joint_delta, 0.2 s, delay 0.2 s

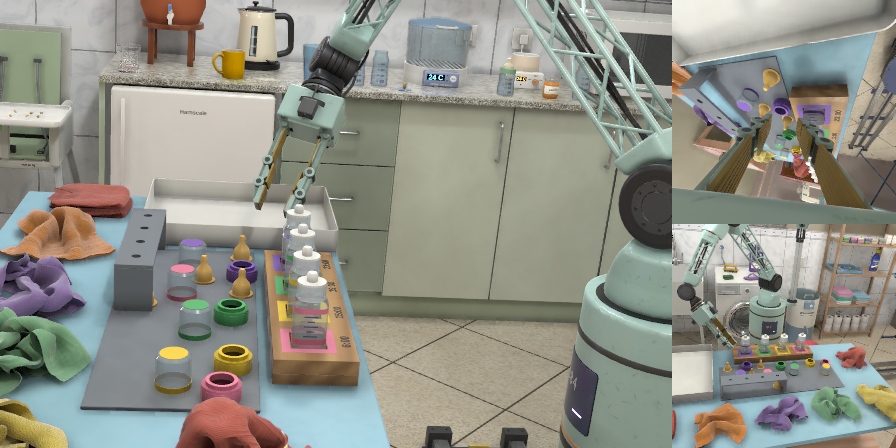R joints 46 40 105 49 62 26, 667 -339 139, 33 61 -72, -93 34 -14, 50. Torso joints 29. Base. Camera 732 1453 683, -10 -95 -31, -99 8 8

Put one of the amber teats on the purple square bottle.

R432471484368386606500 B500500500
